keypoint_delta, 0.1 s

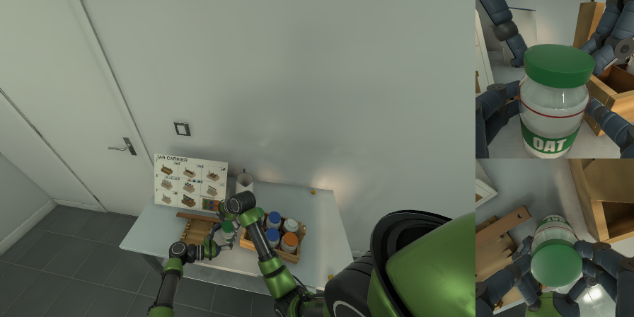R -42 758 408, 0 100 -2, 84 0 -54, 46, tips 0 -32 144, 12 29 146, -12 34 147. L -46 811 399, 64 20 74, 75 0 -66, 63, tips 0 38 144, 12 -41 146, -12 -42 147. Base. Head -20 41. Camera 878, 0 66 76, 100 0 0

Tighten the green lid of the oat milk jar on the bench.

R501500499509499491486500509t500526492i500483496m500475494 L503500501485500513506501492t500474494i500524496m500525495
